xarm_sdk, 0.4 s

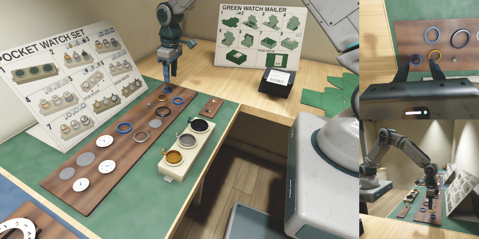R 625 -184 86, 0 1 -100, 3 100 1, 48. Base. Camera 300 467 468, 31 -71 -64, -91 -41 2
arm.set_servo_cartesian([625.0, -183.5, 85.7, 179.6, 0.1, 178.5])
arm.set_gripper_position(370)
base.move(0.0, 0.0, 0.0)

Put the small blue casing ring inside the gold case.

arm.set_servo_cartesian([642.7, -198.1, 59.2, 179.7, 0.3, 176.4])
